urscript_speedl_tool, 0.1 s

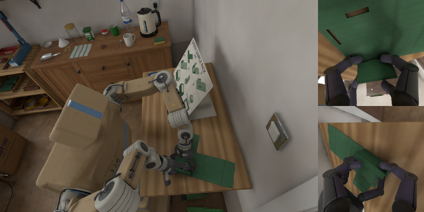R -37 882 270, 48 88 3, -87 48 -6, 38, tips 0 -28 128, 0 26 130. L -29 917 296, -13 91 -38, 87 -8 -49, 40, tips 0 29 130, 0 -28 130. Base. Camera 922, -13 79 60, 99 16 0

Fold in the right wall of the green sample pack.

speedl(in_tool([0.000, 0.004, 0.004, -0.03, -0.01, 0.03]), a=5) # right
rq_move(180) # right
set_thumb([0.000, 0.001, 0.012]) # right
set_index([0.000, -0.002, 0.013]) # right
speedl(in_tool([0.000, 0.000, 0.000, 0.00, 0.00, 0.00]), a=5) # left
rq_move(154) # left
set_thumb([0.000, 0.000, 0.000]) # left
set_index([0.000, 0.000, 0.000]) # left
set_base([0.000, 0.000, 0.00])
